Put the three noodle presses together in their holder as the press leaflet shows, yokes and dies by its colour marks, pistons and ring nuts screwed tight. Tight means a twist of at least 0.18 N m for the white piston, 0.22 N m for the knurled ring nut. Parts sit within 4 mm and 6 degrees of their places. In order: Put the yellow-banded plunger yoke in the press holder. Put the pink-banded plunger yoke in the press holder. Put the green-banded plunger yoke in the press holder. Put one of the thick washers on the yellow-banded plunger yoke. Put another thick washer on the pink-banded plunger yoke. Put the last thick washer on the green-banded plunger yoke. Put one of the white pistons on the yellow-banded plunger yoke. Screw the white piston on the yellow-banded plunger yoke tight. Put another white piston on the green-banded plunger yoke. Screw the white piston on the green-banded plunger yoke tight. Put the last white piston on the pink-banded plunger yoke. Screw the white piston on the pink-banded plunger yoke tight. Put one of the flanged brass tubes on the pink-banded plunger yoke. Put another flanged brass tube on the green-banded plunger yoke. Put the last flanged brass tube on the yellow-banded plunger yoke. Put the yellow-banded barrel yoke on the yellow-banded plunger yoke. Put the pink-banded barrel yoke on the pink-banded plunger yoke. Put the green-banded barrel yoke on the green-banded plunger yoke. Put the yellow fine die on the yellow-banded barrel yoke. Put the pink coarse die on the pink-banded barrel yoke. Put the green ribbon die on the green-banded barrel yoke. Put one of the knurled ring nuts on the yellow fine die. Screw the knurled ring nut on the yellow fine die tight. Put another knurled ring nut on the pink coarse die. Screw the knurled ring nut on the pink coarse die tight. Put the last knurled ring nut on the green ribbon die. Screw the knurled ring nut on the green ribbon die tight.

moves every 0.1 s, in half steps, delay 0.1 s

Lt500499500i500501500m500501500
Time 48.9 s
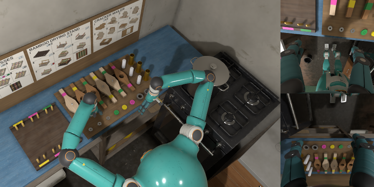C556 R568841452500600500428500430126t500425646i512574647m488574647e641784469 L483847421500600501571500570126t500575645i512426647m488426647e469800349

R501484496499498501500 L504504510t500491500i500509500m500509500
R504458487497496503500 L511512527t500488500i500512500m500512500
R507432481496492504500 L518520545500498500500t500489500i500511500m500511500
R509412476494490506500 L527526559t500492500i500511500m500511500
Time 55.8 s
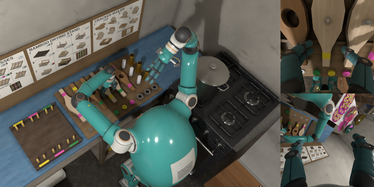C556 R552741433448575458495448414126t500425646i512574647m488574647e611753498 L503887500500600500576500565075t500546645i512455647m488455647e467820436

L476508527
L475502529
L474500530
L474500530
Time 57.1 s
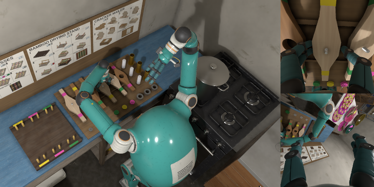C556 R552741433448575458495448414126t500425646i512574647m488574647e611753498 L493890512500600500576500565072t500545646i512456647m488456647e472824441

Lt500495500i500505500m500505500
Lt500497500i500502500m500502500
Lt500491499i500507500m500507500
Lt500484498i500512499m500512499
Lt500482497i500514498m500514498
L498496499t500480497i500515498m500515498
L497474495i500515498m500515498
L489452489
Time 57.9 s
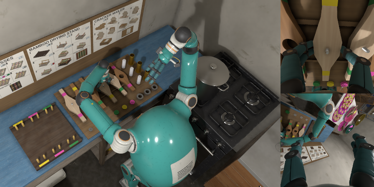C556 R552741433448574458495448414126t500425646i512574647m488574647e611753498 L493890512500600500576500565065t500541646i512459647m488460647e472824441

L467454464
L444472435
L432484421e442480419
L428490417e447480415
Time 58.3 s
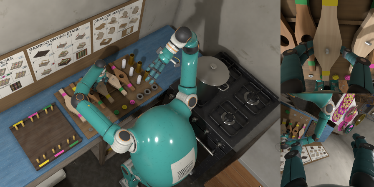C556 R552741433448574458496448414126t500425646i512574647m488574647e611753498 L486882504500600500576500565065t500541646i512459647m488460647e465819433

L429492419
L429492419
L426490419
L426490419
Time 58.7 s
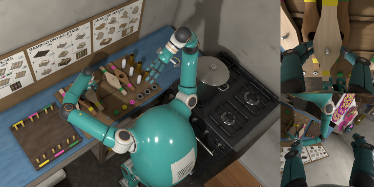C556 R552741433448574458496448414126t500425646i512574647m488574647e611753498 L470880486500600501576500565065t500541646i512459647m488460647e454815413

L431490420
L429492419
L428490420
L428492417e497484423
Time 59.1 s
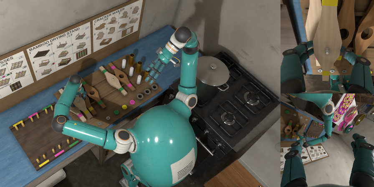C556 R552741433448574458496448414126t500425646i512574647m488574647e611753498 L453878468500600501576500565065t500541646i512459647m488460647e449814394

L429492419
L426490419
L428490420
L429490419
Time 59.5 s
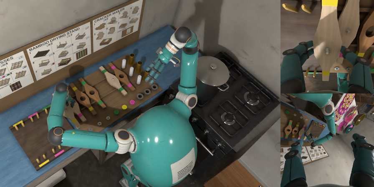C556 R552741433448574458496448414126t500425646i512574647m488574647e611753498 L437876450500600500576500565065t500541646i512459647m488460647e449811377

L429492419
L426492419
L428492420
L429490422
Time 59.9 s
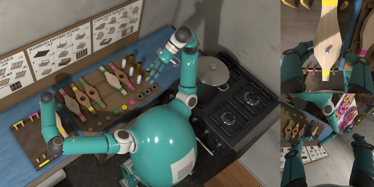C556 R552741433448574458496448414126t500425646i512574647m488574647e611753498 L421874431500600500576500565065t500541646i512459647m488460647e452810364

L429490419
L429492419
L428492420
L434494425
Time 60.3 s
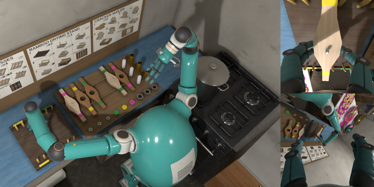C556 R552741433448574458495448414126t500425646i512574647m488574647e611753498 L405872413500600500576500565065t500541646i512459647m488460647e454809357

L449506442e500500500
L469516465e499498504
L486510486
hold
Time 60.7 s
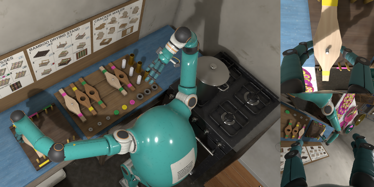C556 R552741433448575458495448414126t500425646i512574647m488574647e611753498 L394873401500600500576500565065t500541646i512459647m488460647e454809357

hold
L500500500
L501502498
L503512492
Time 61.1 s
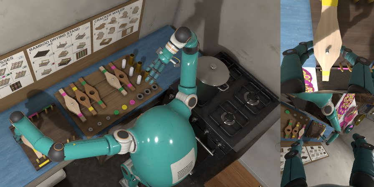C556 R552741433448575458495448414126t500425646i512574647m488574647e611753498 L393874400500600500576500565065t500541646i512459647m488460647e454809357

L507522488
L506530489
L502534497
L502538501
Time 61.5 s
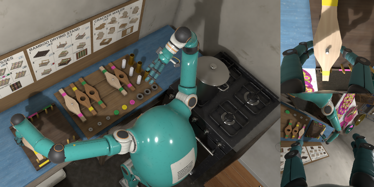C556 R552741433448575458495448414126t500425646i512574647m488574647e611753498 L394878398500600500576500565065t500541646i512459647m488460647e454810355

L502542501
L500544500502498501500
L501542498
L501524498
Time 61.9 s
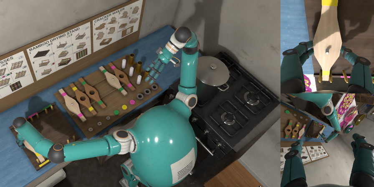C556 R552741433448575458495448414126t500425646i512574647m488574647e611753498 L394887398500600500576500565065t500541646i512459647m488460647e453812356

L500506500
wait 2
L500504500t500490499i500508500m500508500
Lt500499500i500500501m500500501
Lt500501500i500499500m500499500
Lt500503500i500498500m500498500
L500502500t500504500i500497500m500497500
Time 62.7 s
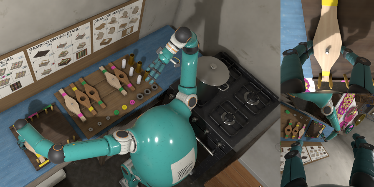C556 R552741433448574458495448414126t500425646i512574647m488574647e611753498 L395890398499600501575500566068t500542646i512458647m488458647e453813356

Li500496500m500496500
Li500496500m500496500
Li500496500m500496500
Lm500496500
Li500497500
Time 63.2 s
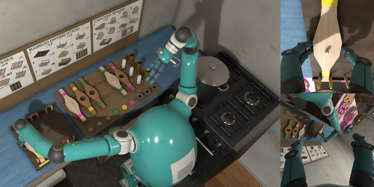C556 R552741433448574458495448414126t500425646i512574647m488574647e611753498 L395890398499600500575500566074t500546646i512455647m488455647e453813356

L500486500
L500462503i500497500
L514446518i500500499m500501500
L538448545i500502500
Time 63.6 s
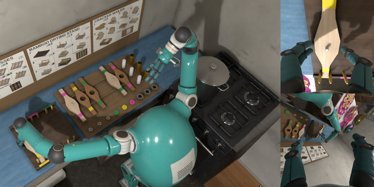C556 R552741433448575458495448414126t500425646i512574647m488574647e611753498 L395885399499600500575500566077t500546646i512452647m488453647e454812356

L556464567i500502500m500502500
L566482578
L570492583
L571494584500502497500
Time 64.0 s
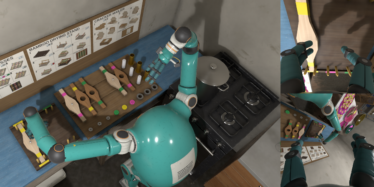C556 R552741433448575458495448414126t500425646i512574647m488574647e611753498 L408878414499600500575501566075t500546646i512454647m488454647e454809356

L570494583
L570494583e489498540
L570494583
L570494583500500500500
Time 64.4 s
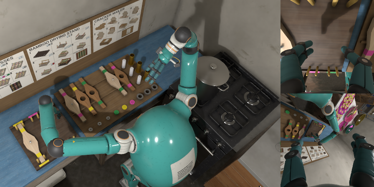C556 R552741433448575458495448414126t500425646i512574647m488574647e611753498 L423877432500600500576500565075t500546646i512454647m488454647e452810363

L571494581
L570494583
L568494582
L568496579e496502570
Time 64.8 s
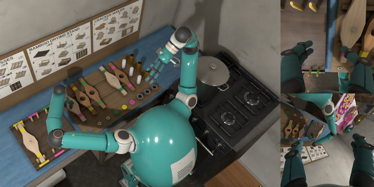C556 R552741433448575458495448414126t500425646i512574647m488574647e611753498 L439876451500600500576500565075t500546646i512454647m488454647e449811375

L558502566e500500558
L538514545
L520516526
L508510509
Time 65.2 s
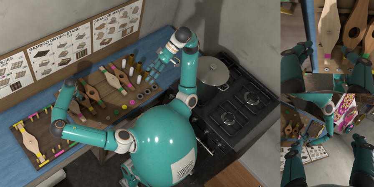C556 R552741433448575458495448414126t500425646i512574647m488574647e611753498 L450877463500600500576500565075t500546646i512454647m488454647e449812389

hold
hold
hold
L507518491
L515538481
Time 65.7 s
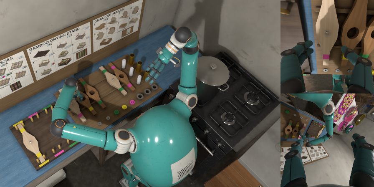C556 R552741433448574458495448414126t500425646i512574647m488574647e611753498 L451878464500600500576500565075t500546646i512454647m488454647e449813390

L514548483
L506548492
L494536508
L483520522
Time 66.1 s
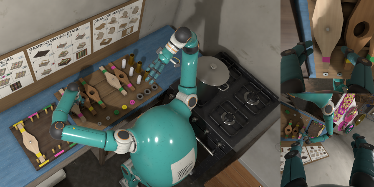C556 R552741433448575458495448414126t500425646i512574647m488574647e611753498 L453887461500600500576500565075t500546646i512454647m488454647e448816388

L476508527
L475502529
L475502531
L479502527
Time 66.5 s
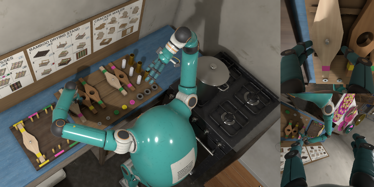C556 R552741433448575458495448414126t500425646i512574647m488574647e611753498 L448890466500600500576500565075t500546646i512454647m488454647e449819393

L488502516
hold
Lt500501500
L500500500
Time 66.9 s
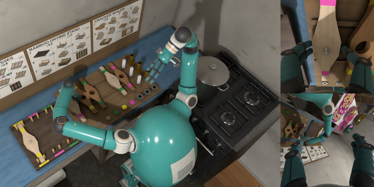C556 R552741433448575458495448414126t500425646i512574647m488574647e611753498 L445890470500600500576500565075t500546646i512454647m488454647e449820397

Lt500498500i500504500m500504500
Lt500496500i500505500m500505500
Lt500495500i500505500m500505500
Lt500495500i500505500m500505500
Lt500499500i500501500m500501500
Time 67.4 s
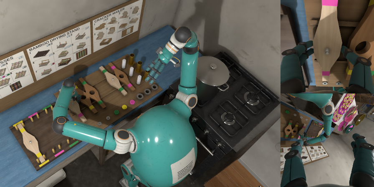C556 R552741433448575458495448414126t500425646i512574647m488574647e611753498 L445890470500600500576500565068t500543646i512458647m488458647e449820397

Lt500493499i500505499m500505499
Lt500486498i500511499m500510499
Lt500481497i500514498m500514498
L500494500
L498474496t500481497i500516498m500516498
L491450488
L477444459e498466458
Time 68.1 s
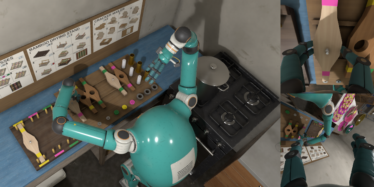C556 R552741433448574458495448414126t500425646i512574647m488574647e611753498 L445887470500600500576500565065t500541645i512459646m488460647e449819396

L460452431e498466432
L453460414
L449468409
L446478407
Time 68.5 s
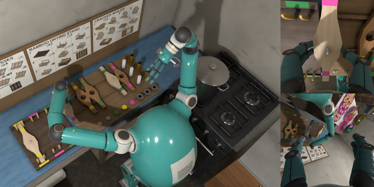C556 R552741433448574458496448414126t500425646i512574647m488574647e611753498 L436877454500600501576500565065t500541645i512460646m488460647e449813383

L448484408
L446486407
L446488407
L446488407
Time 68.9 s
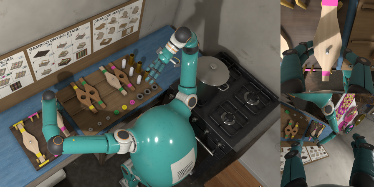C556 R552741433448574458496448414126t500425646i512574647m488574647e611753498 L424873433500600501576500565065t500541645i512460646m488460647e451810366

L450490412
L462502435
L477514459
L488512480
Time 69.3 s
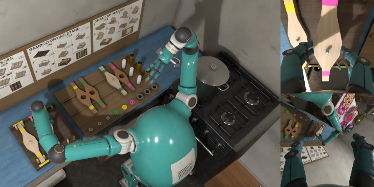C556 R552741433448574458496448414126t500425646i512574647m488574647e611753498 L415873417500600500576500565065t500541645i512460646m488460647e455808355

L495504493
hold
hold
L500512500
L498524499500498500500
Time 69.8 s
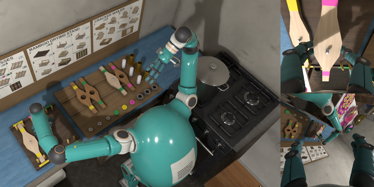C556 R552741433448574458495448414126t500425646i512574647m488574647e611753498 L414874415500600500576500565065t500541645i512460646m488460647e455808354

L498532499
L498534499
L500538500
L500542500
